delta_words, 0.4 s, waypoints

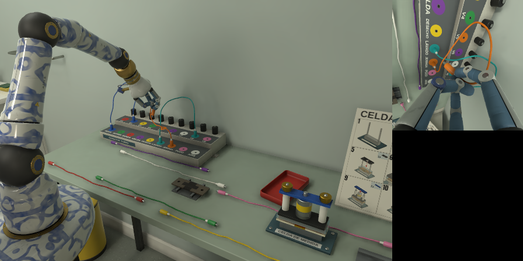R -188 438 1208, 38 87 33, 66 -50 57, 9, tips 0 22 117, 7 -2 141, -8 -2 141. Base. Camera 626, -2 41 91, 100 5 0

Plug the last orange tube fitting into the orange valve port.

R right 10 down 31 away 76 tipaway 11 cw 12 tipright 16 open 2t500500500i484498490m516498490 B500500500
